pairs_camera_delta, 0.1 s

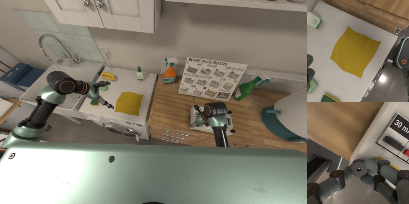R 283 149 677, 0 49 87, 92 -34 19, 12, tips 0 -15 145, 12 17 146, -12 11 145. L -259 -41 599, 33 13 93, 29 93 -24, 126, tips 0 75 145, 12 -74 147, -12 -74 147. Base. Camera 760, 0 -49 -87

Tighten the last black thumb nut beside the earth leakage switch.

R: position x=-1 y=-1 z=-1 rotation rx=+0.0 ry=+13.3 rz=+24.2 grip=-12 thumb thumb_x=+0 thumb_y=+17 thumb_z=-7 index index_x=+0 index_y=-16 index_z=-7 middle middle_x=+0 middle_y=-6 middle_z=-3 | L: position x=+0 y=+0 z=+0 | base forward=+0 left=+0 turn_left=+0.0
